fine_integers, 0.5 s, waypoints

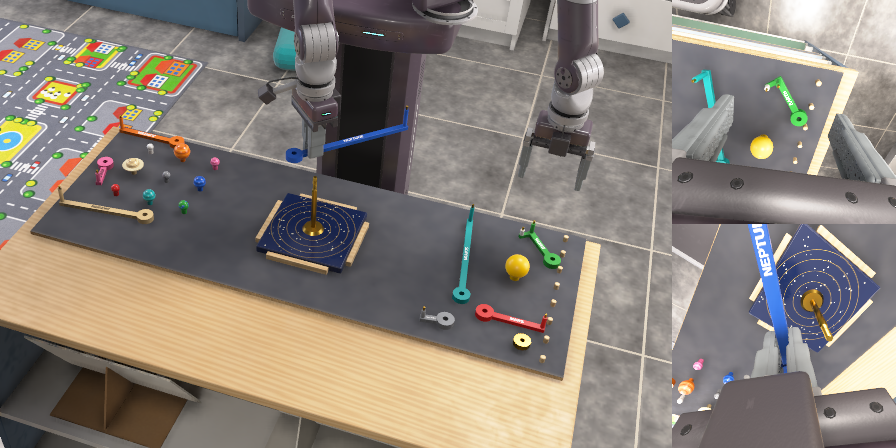R 397 36 181, -1 0 -100, 71 70 0, 11. L 285 468 159, 0 0 -100, 0 100 0, 94. Base. Camera 1633 442 1156, -72 -20 -67, -31 95 5
39732,3621,18140,-12144,-28913,23,1077,28470,46802,15897,-1,-31395,18,9400,0,0,0

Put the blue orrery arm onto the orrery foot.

41644,8328,16939,-12166,-28896,31,0,28503,46845,15862,0,-31386,10,9400,-13,8,2
